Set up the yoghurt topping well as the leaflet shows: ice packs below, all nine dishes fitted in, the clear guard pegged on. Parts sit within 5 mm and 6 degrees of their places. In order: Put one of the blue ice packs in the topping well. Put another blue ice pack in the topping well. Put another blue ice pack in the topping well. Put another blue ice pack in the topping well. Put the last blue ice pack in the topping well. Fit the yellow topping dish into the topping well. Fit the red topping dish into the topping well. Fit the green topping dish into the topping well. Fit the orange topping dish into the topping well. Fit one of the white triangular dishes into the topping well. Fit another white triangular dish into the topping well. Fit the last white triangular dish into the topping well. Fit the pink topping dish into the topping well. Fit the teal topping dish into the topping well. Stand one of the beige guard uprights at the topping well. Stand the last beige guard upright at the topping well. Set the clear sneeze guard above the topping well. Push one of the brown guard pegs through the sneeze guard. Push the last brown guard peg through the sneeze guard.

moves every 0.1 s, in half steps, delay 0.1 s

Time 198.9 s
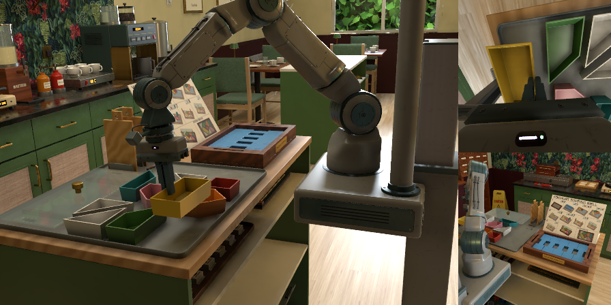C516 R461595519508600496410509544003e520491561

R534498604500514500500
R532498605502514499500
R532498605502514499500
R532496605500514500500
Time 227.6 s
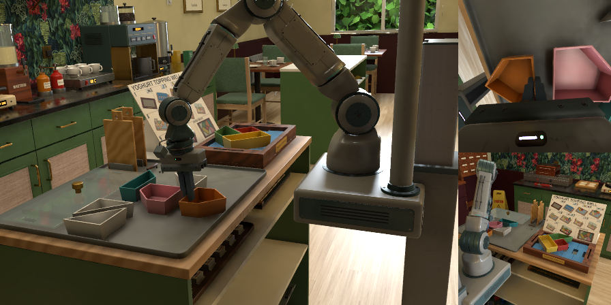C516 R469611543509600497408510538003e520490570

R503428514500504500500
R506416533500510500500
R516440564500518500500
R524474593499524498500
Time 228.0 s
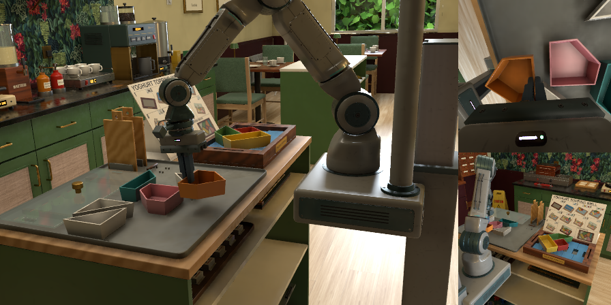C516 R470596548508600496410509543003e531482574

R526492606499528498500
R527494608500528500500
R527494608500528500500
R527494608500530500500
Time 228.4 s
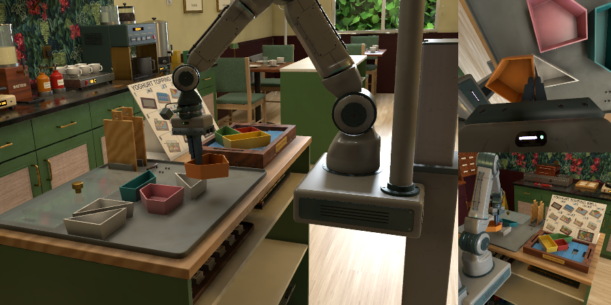C516 R476594571507600494421509560003e539479581

R525496609502530499500
R527494608502528499500
R527494608499528498500
R527494608500530500500
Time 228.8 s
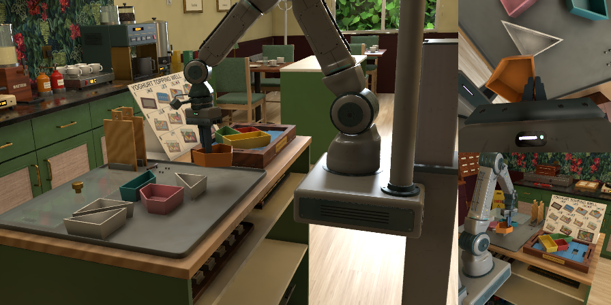C516 R481592594506600493436510576003e544478588

R525496609500530500500
R527494608500528500500
R527496608500528500500e503506528
R527496608502528499500
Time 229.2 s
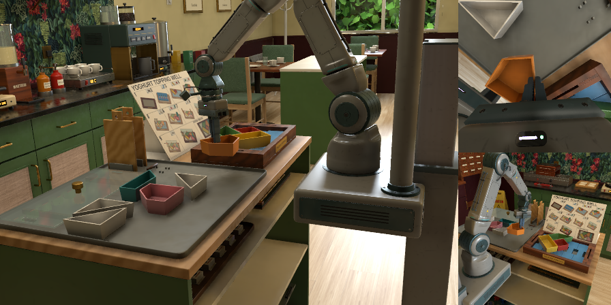C516 R488591618504599491454510588003e546478594

R524494607502528499500
R525494609500530500500
R526494610500530500500
R527496608500528500500
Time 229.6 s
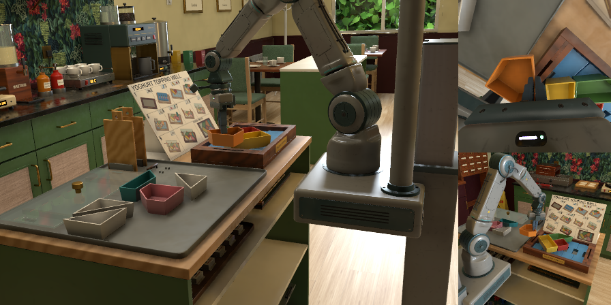C516 R493590642502600490475510596003e546481603

R524496607500528500500
R527496608500530500500
R527496608500530500500
R525496609500528500500
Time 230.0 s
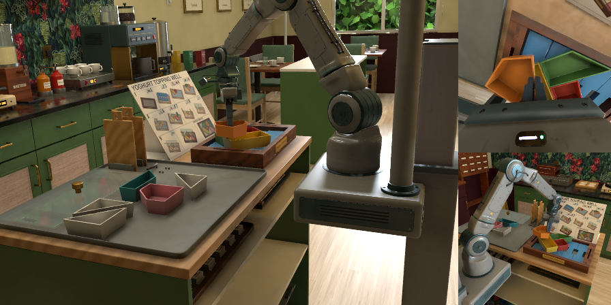C516 R499589665500599490496510599003e545487614

R525494609502528499500
R526496610502528499500
R527496608501530502500
R526496606501528502500
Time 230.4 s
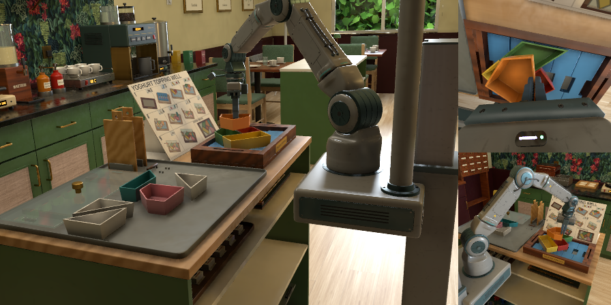C516 R505588689498599490518510598003e545496626

R525496600500526500500
R520500586500524500500
R512510557500516500500
R508516528
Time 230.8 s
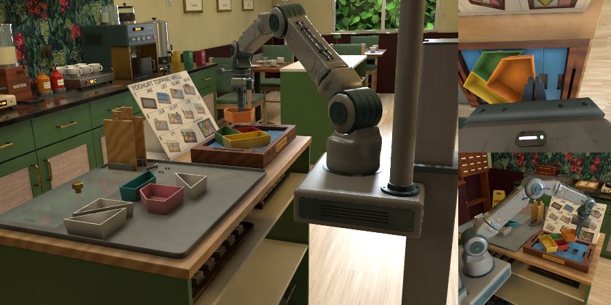C516 R510588709496599490536511593003e545508637

R503512510503502501500
hold
R499500498500500500500
R499500498
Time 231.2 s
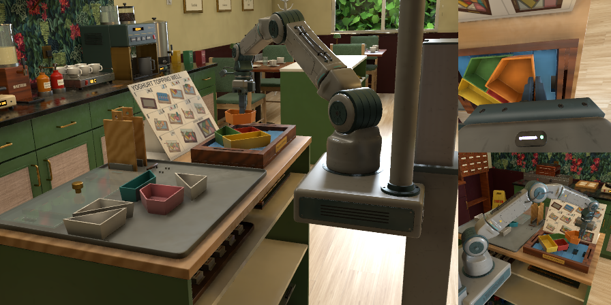C516 R510590711496600491537510592003e545509638

hold
R500500500
R501510497502500499500
R501522497504500500500
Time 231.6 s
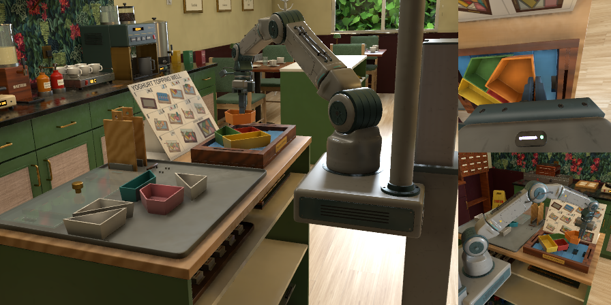C516 R510591711496600491537510592003e544509638

R499532498
R500538500
R500538500
R502528499
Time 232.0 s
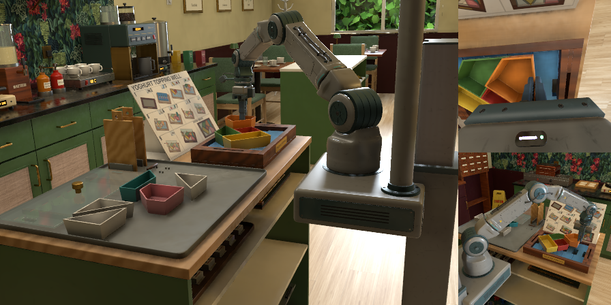C516 R510598711496600493537508592003e544511639

R501522497
R500518500
R500512500
hold
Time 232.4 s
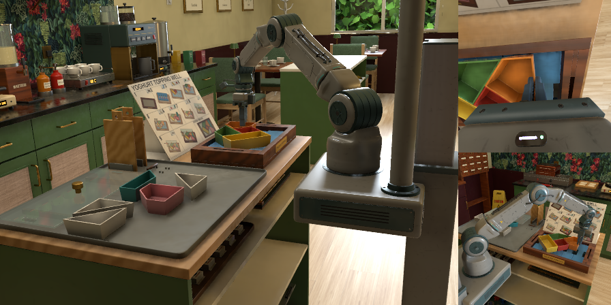C516 R510603711496600493537508592003e543512640

hold
R500502500502500499510
hold
hold
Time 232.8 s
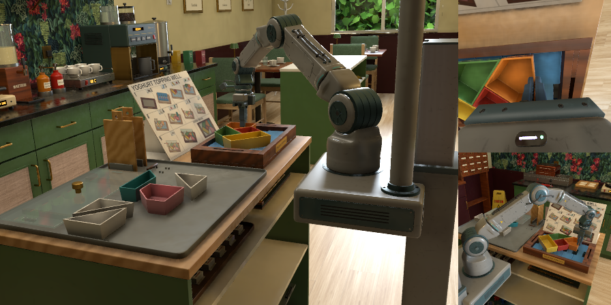C516 R510603711497600493537507593013e543512640

hold
R500486500
R500466500
R493452483500496500500
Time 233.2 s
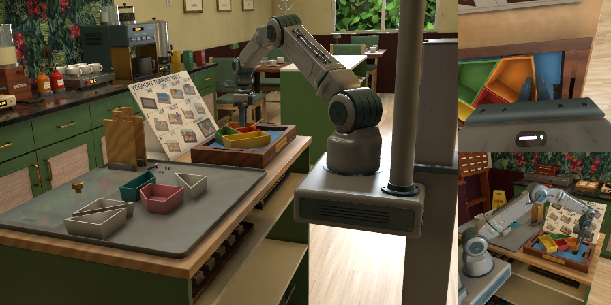C516 R510601711497600493537507593013e543511639

R480450454500490500500
R468462426502484499500
R461482408502480499500
R460498401502478499500
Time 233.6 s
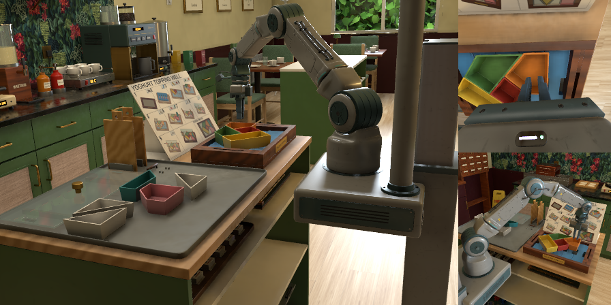C516 R506592699497600494529506595013e543500629

R459502400502478499500
R459500400502478499500
R459500400502478499500
R459502400502478499500
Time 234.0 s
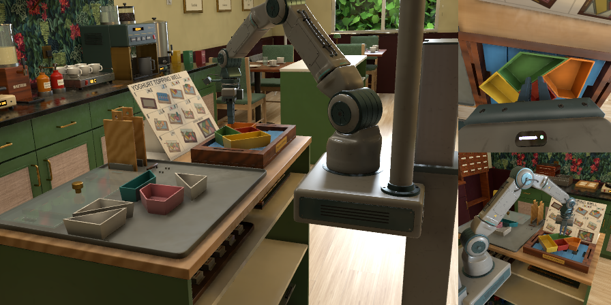C516 R496593678499600496513504599013e541491616

R460502401502478499500
R460502401502478499500
R459502400502478499500
R459502400503478501500
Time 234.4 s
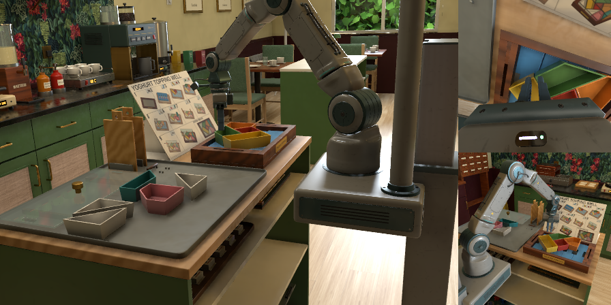C516 R487594656500600498496502600013e539486606

R459502400501478502500
R460504401500478500500
R458504402502478499500
R457504401503478501500
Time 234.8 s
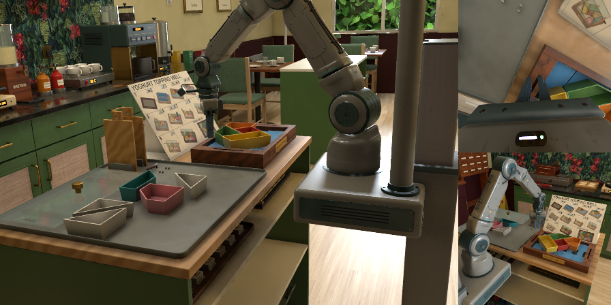C516 R478594634500600499479501598013e537483597

R459504400503478501500
R460504401503478501500
R458504402503478501500
R459504400501478502500
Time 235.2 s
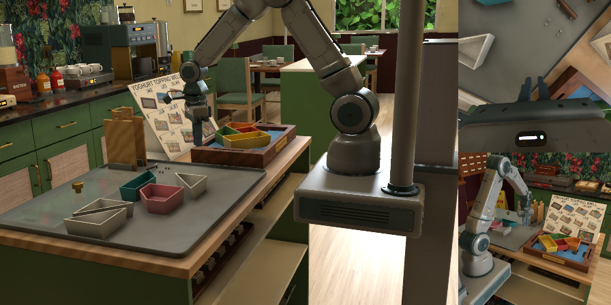C516 R469595613499600502464498593013e534483588

R459504400501478502500
R460504401501478502500
R457504401503478501500
R457504401503478501500
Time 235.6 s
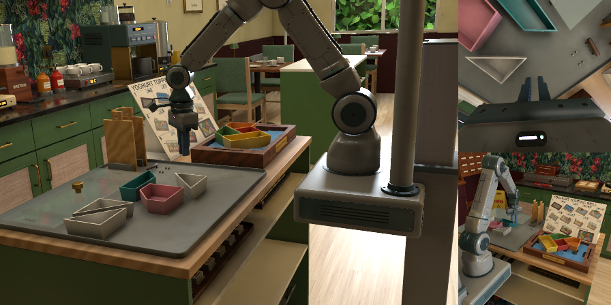C516 R460596591498600503449497586013e529485581

R459504400501478502500
R460506401501478502500
R457504401501478502500e470520455
R457504401501476502500
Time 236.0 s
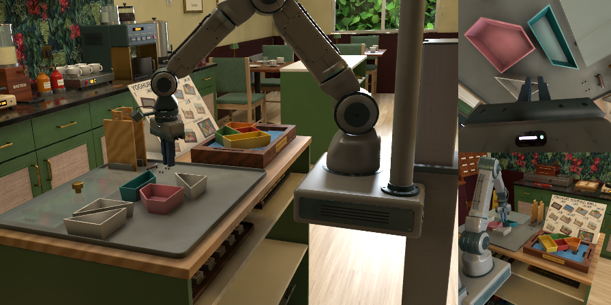C516 R450597569497600504435495576013e522489572

R459504400501478502500
R458506402502478504500
R457506401502478504500
R457504401501478502500
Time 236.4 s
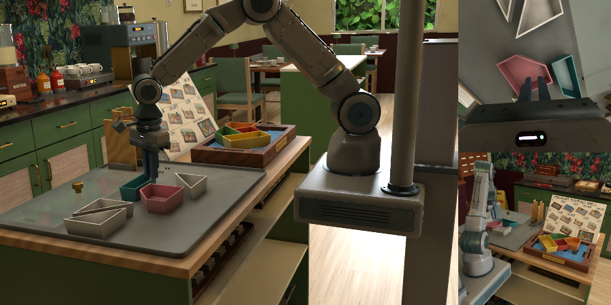C516 R441598548495600505423493564013e515495563

R459504400501478502500
R457506401502478504500
R457506401502478504500
R460506406501478502500
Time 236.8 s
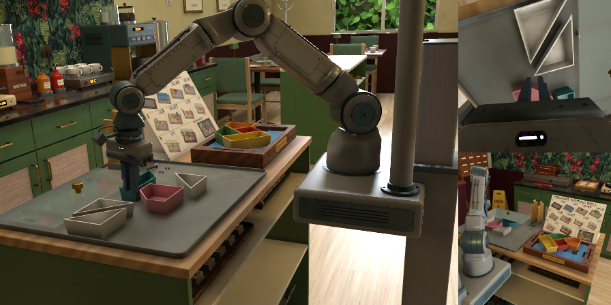C516 R432599526493600505414491550013e508505552

R464506415499480503500
R473510435499486503500
R485518463501492502500
R493518486
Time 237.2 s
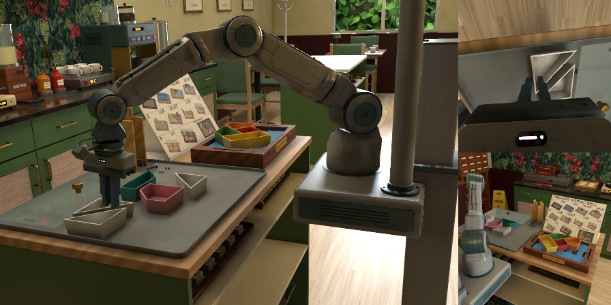C516 R425601509491600504408490539013e503515544

hold
R500500500498500501500
hold
hold
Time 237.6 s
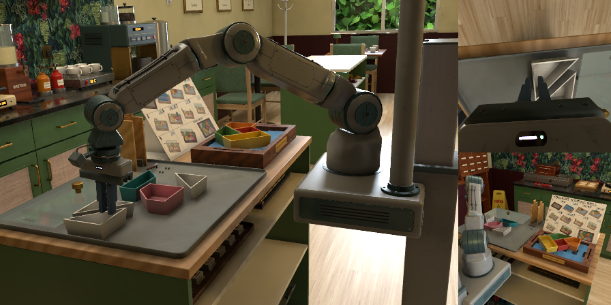C516 R424603508491599504408490538013e503515544

R501518502
R501536502
R501540502
R501532502
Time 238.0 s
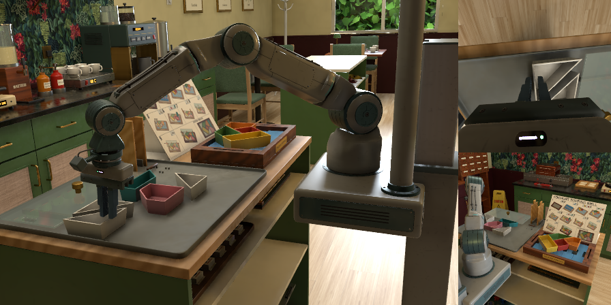C516 R424608508491600504408490538013e502518544

R502518499
R500508500
hold
hold
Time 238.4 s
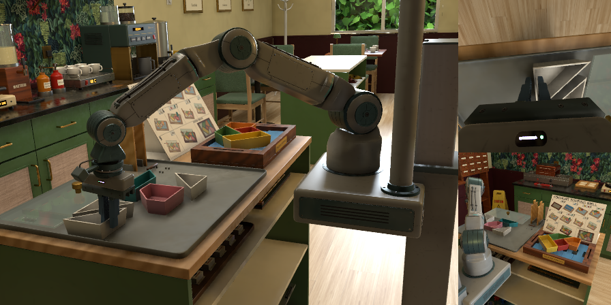C516 R424611508491599504408490538013e501519544

R500498500500500500487
hold
R502500499
hold
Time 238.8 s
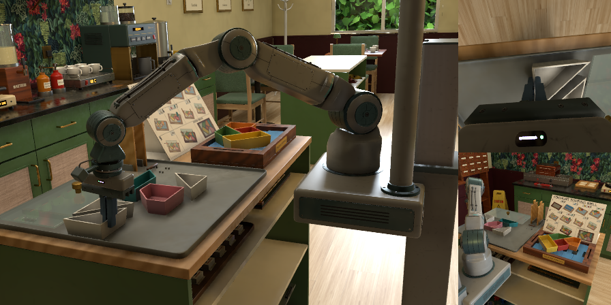C516 R424611508491599504408490538003e501519544

R501496502
R501478502
R501454502
R506428508
R516416521
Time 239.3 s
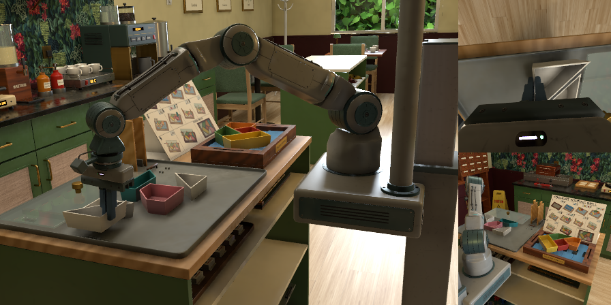C516 R425602509491599504408490538003e503514545

R538438550
R555470575
R563488586
R566492587500500500500
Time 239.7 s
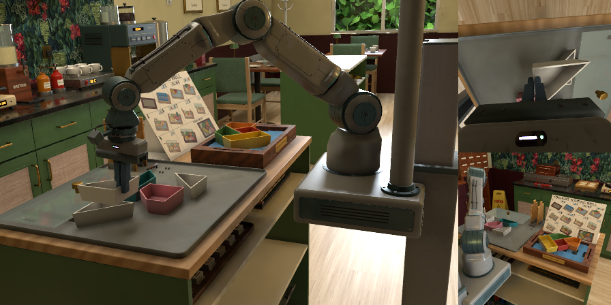C516 R435594523490599504408490538003e513499555

R566494587
R566494587
R565494586
R565492586
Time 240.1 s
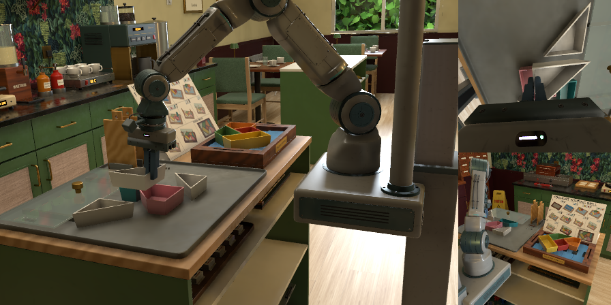C516 R450593542490599504408489538003e524487565

R566492587
R566494587
R565494586
R565494586
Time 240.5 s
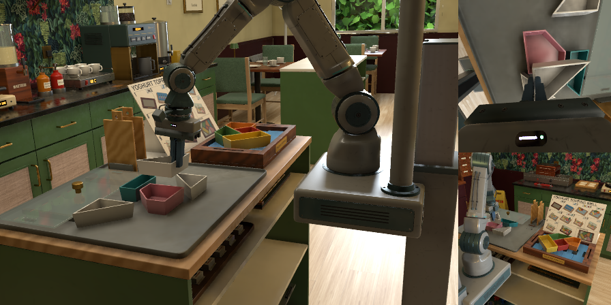C516 R464592561490599504408489538003e537479572

R565494586
R566494587
R563494586
R563494586
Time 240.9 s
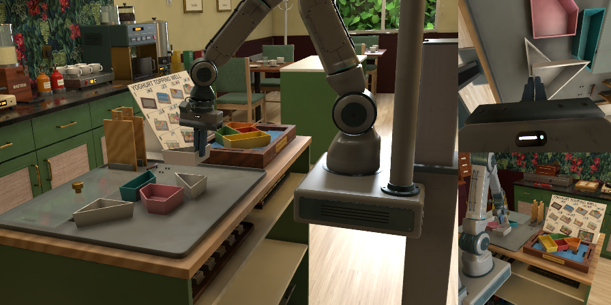C516 R478591579490599504408489538003e549474577

R565494586
R565494586
R565494586
R566494587
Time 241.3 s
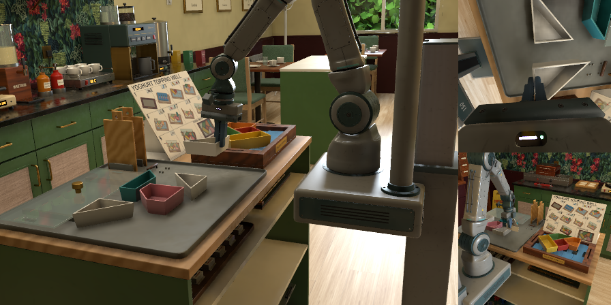C516 R493590598490599504408490538003e559471580

R563494586
R563494586
R565494586
R565494586
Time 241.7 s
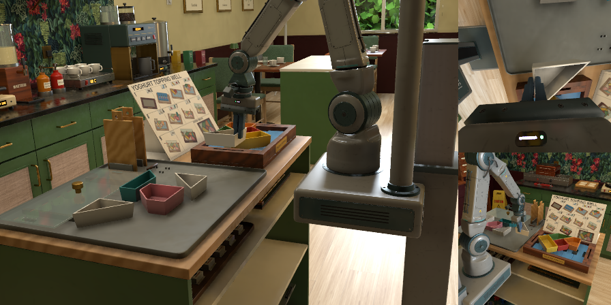C516 R507589617490599504408490538003e566470581

R565494586
R563496586
R557498579
R550500566
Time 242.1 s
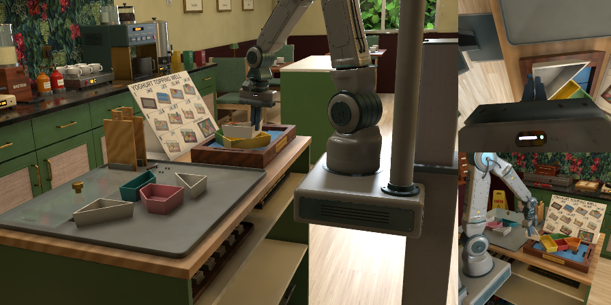C516 R521588635491599504408490537003e569470585

R532508544
R516516521
R506514508
hold
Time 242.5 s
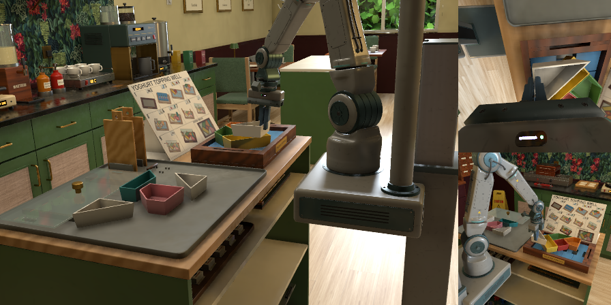C516 R525590641491600504408490537003e568471589

hold
hold
R499510498503500501500
R499522498504500500500
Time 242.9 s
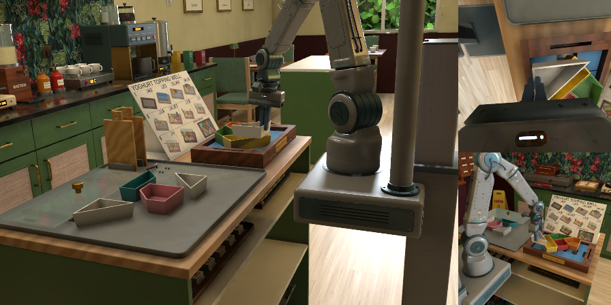C516 R525591641491599505408490537003e568471589

R500534500
R500542500
R500540500
R500534500
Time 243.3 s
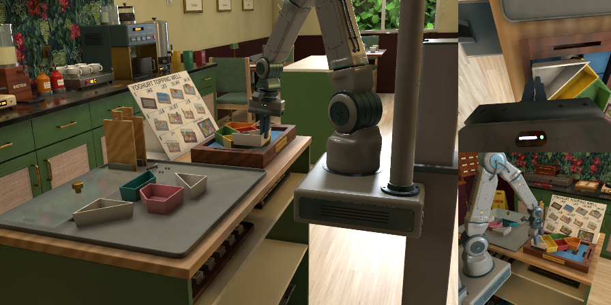C516 R525600641491599506408489537003e564473595

R500526500
R500520500
R502512499
hold
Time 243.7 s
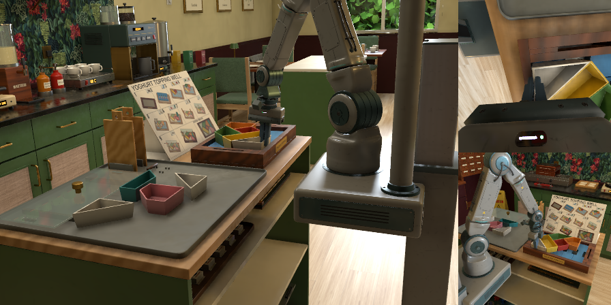C516 R525604642491599506408489537003e562474598

hold
R500502500500500500510
hold
hold
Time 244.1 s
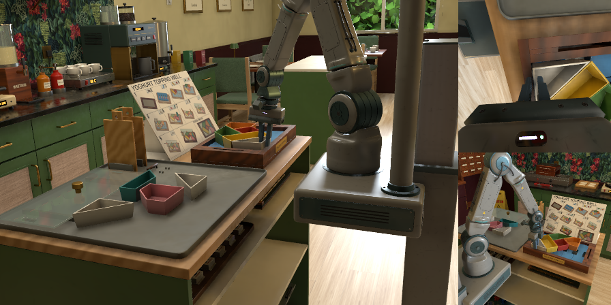C516 R525604642490599506408489537013e562475598

hold
R502496499
R500478500
R495458496500502500500
R477448478499510498500
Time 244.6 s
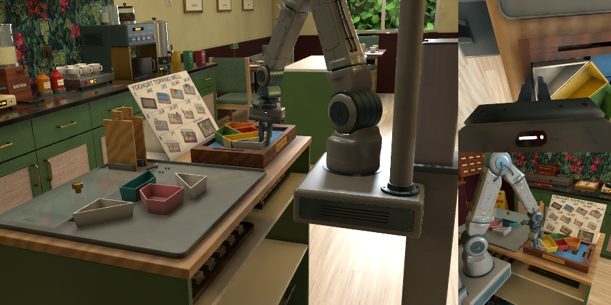C516 R525601641490599506408489537013e564473595

R456452460499518498500
R438472442498526496500
R429494429498532496500
R423506425497532495500
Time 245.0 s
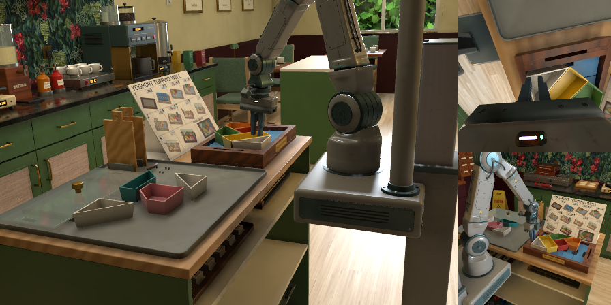C516 R515593631493600506415491552013e562471587

R423506425495532496500
R423506425496534497500
R424506424496534497500
R424506424496534497500
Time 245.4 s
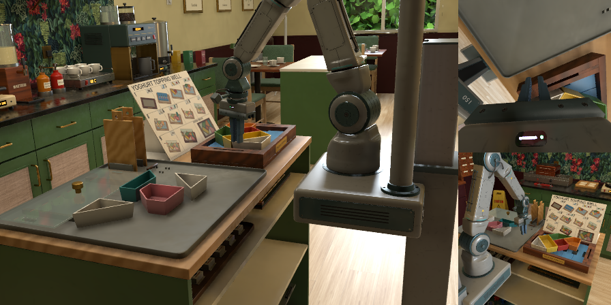C516 R498594615498600505430495571013e552473584

R423506425496534497500
R423506425496532500500
R424506424496532500500e449520475
R424506424495534498500
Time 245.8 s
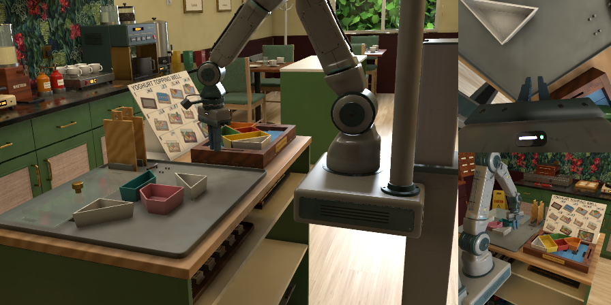C516 R481596599500600503449498586013e541477580

R422506424495534498500
R423506425496534500500
R423504425496532500500
R422504424496532500500
